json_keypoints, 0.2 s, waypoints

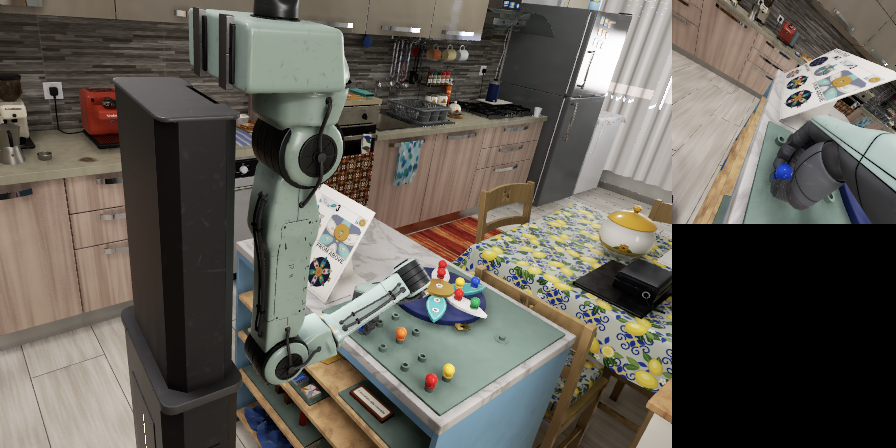R 407 135 37, 1 5 -100, 19 98 5, 14, tips 20 39 149, 31 71 150, 8 72 150, -13 49 78. Base. Camera -307 -632 812, 55 72 -43, 82 -56 11
{"arm": {"points": [406.0, 129.6, 157.3, 403.8, 118.4, 36.6, 410.4, 152.0, 38.2], "thumb": [19.6, 38.6, 148.6], "index": [31.0, 71.3, 150.0], "middle": [7.9, 72.5, 149.7], "ring": [-13.4, 48.6, 78.1]}, "base": [0.0, 0.0, 0.000]}

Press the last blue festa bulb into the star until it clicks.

{"arm": {"points": [406.0, 129.7, 163.2, 405.1, 125.4, 42.9, 409.0, 145.0, 43.8], "thumb": [20.6, 48.6, 145.6], "index": [29.6, 65.9, 148.0], "middle": [7.9, 66.5, 147.7], "ring": [-13.3, 48.6, 74.1]}}
